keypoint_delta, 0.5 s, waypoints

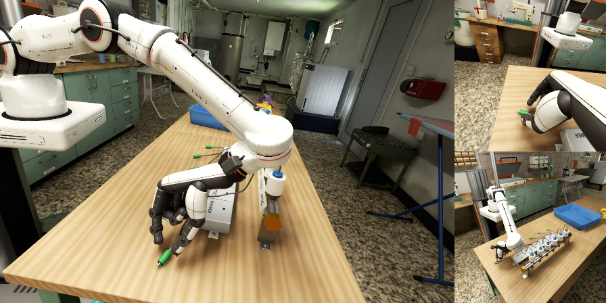R -78 372 337, -18 91 -36, -89 1 46, 13, tips 21 42 177, 22 90 178, 9 62 106, -14 57 94, -30 55 84. Base. Camera 421, 5 42 91, 99 -12 0

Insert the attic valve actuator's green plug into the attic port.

R499528501496501501503500497t500500500i500500500m500500500r500499500l500500500 B500500500
